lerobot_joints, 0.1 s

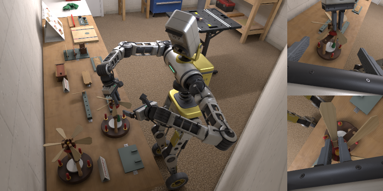R joints 98 1 -87 58 -66 97 -81, 457 56 248, -28 16 -95, 63 77 -5, 16. L joints 47 84 -31 117 133 -57 136, 404 217 337, 32 -82 -47, -93 -36 0, 110. Torso joints 467. Base. Camera 636 944 1101, -26 -70 -67, -95 31 5
{"right_j1.pos": 97.5, "right_j2.pos": 1.3, "right_j3.pos": -87.0, "right_j4.pos": 58.4, "right_j5.pos": -66.2, "right_j6.pos": 96.9, "right_j7.pos": -80.5, "right_grip.pos": 14, "left_j1.pos": 46.6, "left_j2.pos": 83.9, "left_j3.pos": -30.7, "left_j4.pos": 117.5, "left_j5.pos": 132.9, "left_j6.pos": -56.7, "left_j7.pos": 136.5, "left_grip.pos": 100, "t1.pos": 466.7, "forward.pos": 0.0, "left.pos": 0.0, "turn_left.pos": 0.0}

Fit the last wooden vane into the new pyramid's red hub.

{"right_j1.pos": 97.7, "right_j2.pos": 1.2, "right_j3.pos": -86.9, "right_j4.pos": 58.3, "right_j5.pos": -66.1, "right_j6.pos": 97.1, "right_j7.pos": -80.5, "right_grip.pos": 23, "left_j1.pos": 46.6, "left_j2.pos": 83.9, "left_j3.pos": -30.7, "left_j4.pos": 117.5, "left_j5.pos": 132.9, "left_j6.pos": -56.8, "left_j7.pos": 136.5, "left_grip.pos": 100, "t1.pos": 466.7, "forward.pos": 0.0, "left.pos": 0.0, "turn_left.pos": 0.0}
